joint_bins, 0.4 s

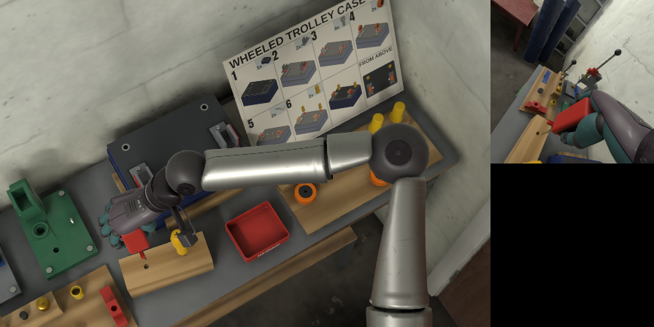R joints 10 66 80 95 -52 40 -25, 411 412 1007, 4 7 -100, -13 99 7, 37, tips 15 20 126, 26 71 125, 5 73 124, -12 84 122, -28 85 110. Torso joints 716. Base. Camera -82 262 2330, 42 -6 -91, -17 -99 -1

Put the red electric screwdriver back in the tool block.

128 129 125 130 126 124 129 58 128 128 128 128 128 128 128 128 128 128 128 128 128 128 128 128 128 128 128
